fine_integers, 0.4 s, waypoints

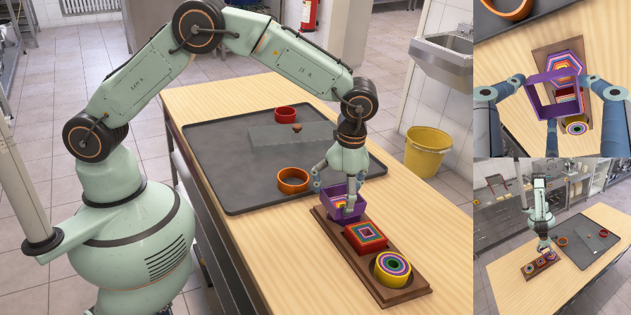R -506 -343 105, 1 0 -100, -96 -29 -1, 91, tips 0 -55 147, 45 25 146, -46 27 147. Base. Camera -838 340 705, 58 -59 -56, -72 -70 -1
-50640,-34282,10549,-25169,18613,-117,9090,0,-5526,14679,4490,2538,14640,-4635,2674,14659,0,0,0

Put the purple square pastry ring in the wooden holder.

-57970,-33417,9368,-25519,18219,-19,7608,0,-4759,14664,3543,2051,14563,-3588,2083,14578,-45,53,-11
